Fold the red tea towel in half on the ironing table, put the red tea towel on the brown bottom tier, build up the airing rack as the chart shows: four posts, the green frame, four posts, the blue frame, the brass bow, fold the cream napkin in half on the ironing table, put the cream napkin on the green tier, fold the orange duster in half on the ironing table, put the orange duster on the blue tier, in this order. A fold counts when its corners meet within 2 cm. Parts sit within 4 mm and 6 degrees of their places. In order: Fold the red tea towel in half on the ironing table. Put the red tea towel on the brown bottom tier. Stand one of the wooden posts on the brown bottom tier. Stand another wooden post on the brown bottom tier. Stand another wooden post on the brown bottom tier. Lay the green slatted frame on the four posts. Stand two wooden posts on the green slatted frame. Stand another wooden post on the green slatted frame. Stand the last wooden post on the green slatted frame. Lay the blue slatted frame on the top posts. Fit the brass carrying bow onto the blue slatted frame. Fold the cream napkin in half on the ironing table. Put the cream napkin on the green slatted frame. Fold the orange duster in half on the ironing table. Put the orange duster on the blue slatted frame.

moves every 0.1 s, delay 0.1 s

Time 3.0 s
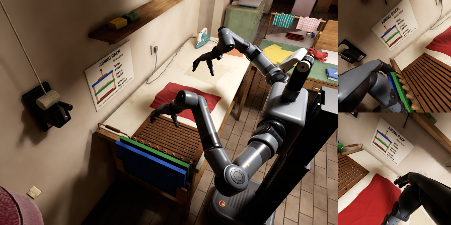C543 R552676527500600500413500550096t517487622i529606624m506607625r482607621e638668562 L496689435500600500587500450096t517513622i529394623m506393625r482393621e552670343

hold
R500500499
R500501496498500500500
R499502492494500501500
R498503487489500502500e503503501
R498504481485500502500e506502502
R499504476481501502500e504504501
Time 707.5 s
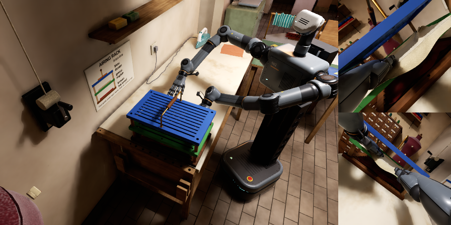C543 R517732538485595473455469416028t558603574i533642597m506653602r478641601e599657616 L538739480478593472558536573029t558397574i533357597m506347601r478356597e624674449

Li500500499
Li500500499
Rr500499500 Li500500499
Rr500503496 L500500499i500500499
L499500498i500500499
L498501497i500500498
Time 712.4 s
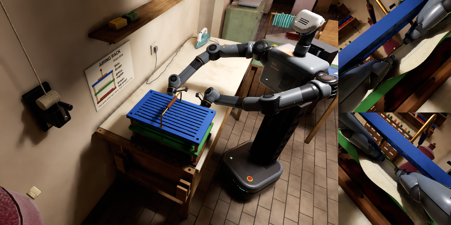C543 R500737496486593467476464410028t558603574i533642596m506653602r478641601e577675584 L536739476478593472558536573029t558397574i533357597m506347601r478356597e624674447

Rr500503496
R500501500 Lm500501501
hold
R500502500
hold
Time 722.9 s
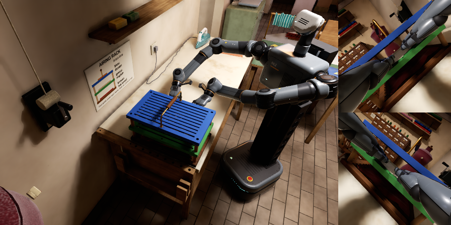C543 R511734513490593464477462410028t558603574i533643596m506653602r478644597e585671600 L543735496476592470557538572029t558397574i533357597m506347602r478356597e623675459

R502499503501499499500 L502500504501500500500
R501500501 L501500501
R500500500500500500500
hold
hold
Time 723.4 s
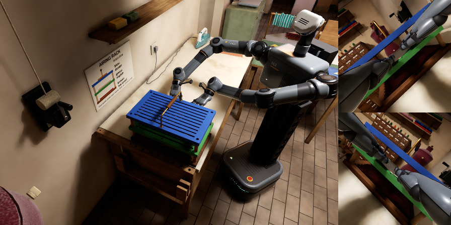C543 R511734514491593464477463410028t558603574i533643596m506653602r478644597e586671601 L544735497477593471557538573029t558397574i533357597m506347602r478356597e623675460

hold
hold
R503500505 L503500505
R506500511500501500500 L506500511
R508498518500502500500 L510499517
R509497522500502500500 L513497520e500498510
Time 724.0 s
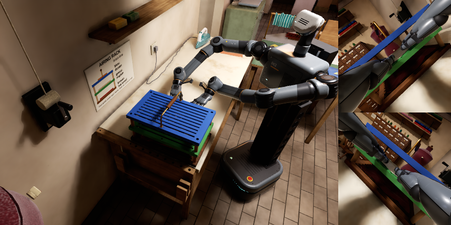C543 R512734516490593464477463410028t558603574i533643596m506653602r478644597e587670603 L545735499477593471557538573029t558397574i533357597m506347602r478356597e623675461

R507495524500502500500 L515495520e498491510
R504492522500502500500 L514492518e497486510
R501487518500502500500 L512486512e497487504
R497481515500502499500 L511481507e497484499
R494479511500503499500 L509479502500500499500e497479496
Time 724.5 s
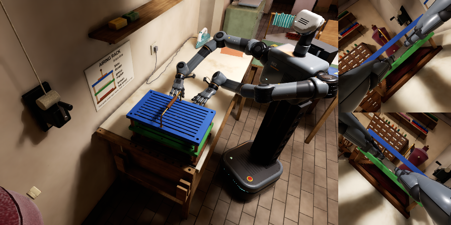C543 R515729529489593465472463411028t558603574i533643596m506653602r478644597e594663611 L553730510476593470557538573029t558397574i533357597m506347602r478356597e622669465

R492477507501504500500 L506477499e497476495
R492477505501504500500 L505477498501500499500e497473495
R491477504502504499500 L504477498502500498500e498471495
R492479503502504499500 L503478497e500472495
R493482501501503500500 L502481497501500499500e501475496
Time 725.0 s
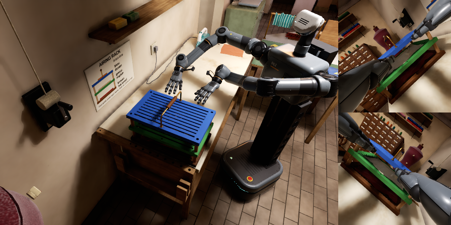C543 R511718532487594467466465413028t558603574i533643596m506653602r478644597e595657612 L556719509478593472558536573029t558397574i533357597m506347602r478356597e621657463

R495486500501502500500 L501486498e501481500
R496489500 L500490499e501488500
R498495501500501500500 L501495499e501492499
Le500497501
hold
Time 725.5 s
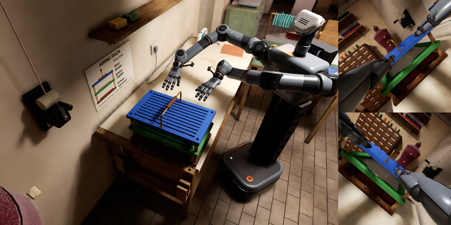C543 R508711533486594469463466414028t558603574i533643596m506653602r478644597e595654612 L557712508478594473559535573029t558397574i533357597m506347602r478356597e621648462

R501500499
hold
hold
R500489499 L499489498500501500500
R500477498500499500500 L498476495500502500500e503480493
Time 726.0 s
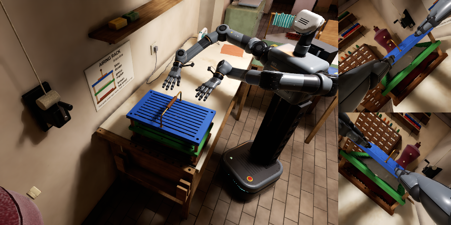C543 R509711533486594469463466414028t558603574i533643596m506653602r478644597e595653612 L557711508479594473559535573029t558397574i533357597m506347602r478356597e621647461

R502466495500498500500 L498465491501503500500e506467490
R503459493501498500500 L499459488501504499500e508468483
R504459491501498500500 L498459482500506499500e509474476
R503463488500497500500 L496463475500507499500e512477469
R504471485500495499500 L495470467500511500500e515480460
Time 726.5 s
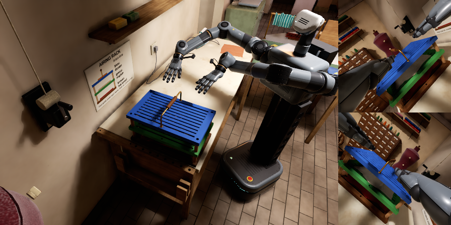C543 R509693530487594469465466412028t558603574i533643596m506653602r478644597e595648611 L555694503477594475564534569029t558397574i533357597m506347602r478356597e624634454

R505478482501494499500 L496478461500514499500e520484452
R507483480501495500500 L497485456500514499500e522495448
R508486479500495500500 L499487454500513499500
R507488480500495500500 L500489454501512499500
R507491480501495500500 L500491454501511500500
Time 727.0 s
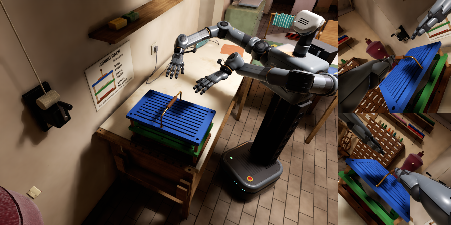C543 R513681519491595469474467409028t558603574i533643596m506653602r478644597e591646607 L553681479473594481580533550029t558397574i533357597m506347602r478356597e638628422

R508493481500495500500 L501494454500511500500
R508495480500495500500 L502495453500512499500e538501464
R508496480501495500500 L504497453500513499500e541502467
R509498481501495500500 L507498453501513500500e543505470
R509499482500495500500 L509500453501512499500
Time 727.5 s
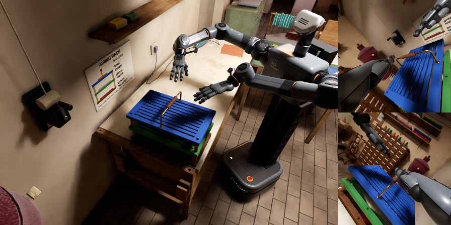C543 R516678509493595469482469407028t558603574i533643596m506653602r478644597e587647602 L553678456470595487589532531029t558397574i533357597m506347602r478356597e655629406

R509499482500495500500 L510499454500512499500
R509500483500495500500 L512499455500512500500
R509500484500495500500 L513500455501512500500e541502488
R509500483500495500500 L515500455501512499500e538498493
R509500484501496500500 L516499456500512499500e534498495
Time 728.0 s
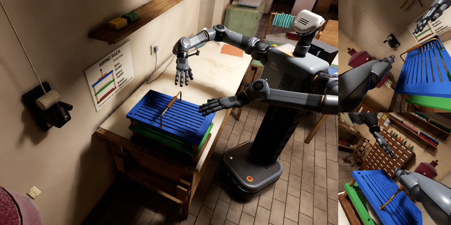C543 R521678499497595469491469405028t558603574i533643596m506653602r478644597e583648598 L559678431469595495595531509029t558397574i533357597m506347602r478356597e678632394

R509500484501495500500 L517500457500512499500e531497498
R509499484500495500500 L519501457500512499500e527496500
R509500484500495500500 L520500457500512499500
R509500485501495500500 L522500458500512499500
R510500485501495500500 L524500460500512499500
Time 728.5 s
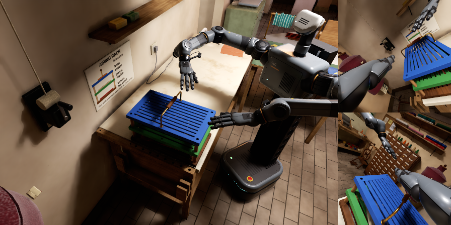C543 R526678490499595470500470405028t558603574i533643596m506653602r478644597e580649592 L568678407470595503595530487029t558397574i533357597m506347602r478356597e694630393

R510499485500495500500 L526501461500512499500
R510500485500496500500 L527501463500513499500
R510500485500496500500 L527502464500513498500
R510500486501495500500 L528502464501512498500
R509500487501495500500 L529503464501512498500
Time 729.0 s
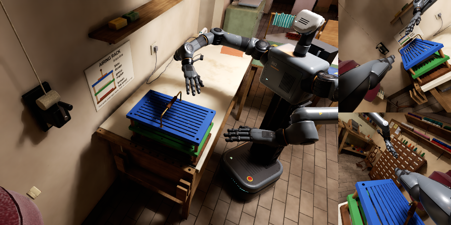C543 R531678482502596471509471405028t558603574i533643596m506653602r478644597e577649587 L582678385472596509589529466029t558397574i533357597m506347602r478356597e701635392

R510500487500496500500 L530504464500512498500e497504499
R510500487500496500500 L531505466500512498500e493503498
R510500488500496500500 L532504467500512498500e492505498
R509500488500496499500 L532506468500512498500e489506498
R508500489501496499500 L529506472501510498500
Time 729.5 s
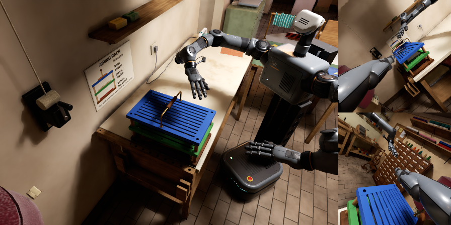C543 R537678475504596472517472405028t558603574i533643596m506653602r478644597e575650582 L598680366476596515580529447029t558397574i533357597m506347602r478356597e700637391

R507500491501496500500 L526505477501509498500
R506500494 L520503484500507498500
R504500497500498500500 L515503489500505498500
R502500499 L508501496
hold
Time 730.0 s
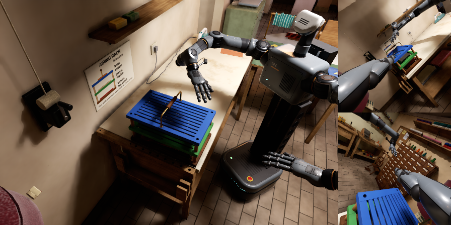C543 R540678470507596474522473406028t558603574i533643596m506653602r478644597e574650577 L610682354479596519571528436029t558397574i533357597m506347602r478356597e695640390

R500500500
hold
hold
L500500500
B500500503
B500500513
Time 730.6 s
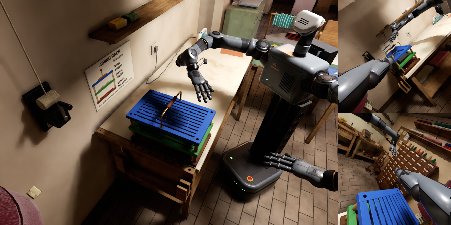C543 R540678470507596474523473406028t558603574i533643596m506653602r478644597e574650577 L611682354480596519571528435029t558397574i533357597m506347602r478356597e694641390

B500500528
L502500499 B500500543
R503499497 L504501497 B500500554
R503499497 B500500563
B500500569
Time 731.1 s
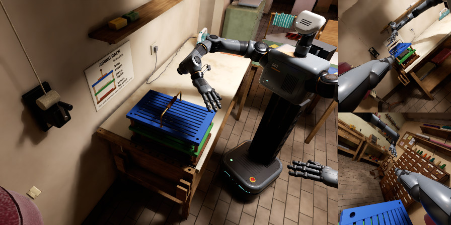C543 R551678446511596475538473412028t558603574i533643596m506653602r478644597e566650557 L640682343477596516581528448029t558397574i533357597m506347602r478356597e715641393

R500500500 B500500572
B500500573
L501499501 B500500571
B500500567
B500500560
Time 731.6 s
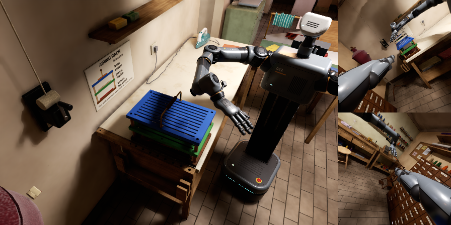C543 R573678414517596479558473423028t558603574i533643596m506653602r478644597e560650529 L684682336474596510591528469029t558397574i533357597m506347602r478356597e743641402

L499500501 B500500549
B500500537
R498500502 L497499501 B500500523
R497500502 B500500510
R497500502 L497499500 B505500501
